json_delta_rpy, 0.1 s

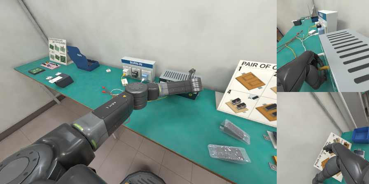R 538 -291 431, 86 45 -24, 41 -89 -19, 96, tips 15 -12 123, 21 106 124, 4 106 125, -13 107 122, -28 104 102. L 673 90 31, 47 3 -88, 8 -100 0, 0, tips 16 -35 106, 19 -56 108, 7 -45 62, -10 -43 56, -22 -42 51. Base. Head 28 37. Camera 129 39 506, 63 38 -68, 47 -88 -6

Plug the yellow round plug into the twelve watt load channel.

{"left": {"position": {"x": -0.9, "y": 0.3, "z": 0.5}, "rotation": {"roll": 0.1, "pitch": -0.3, "yaw": -0.1}}}
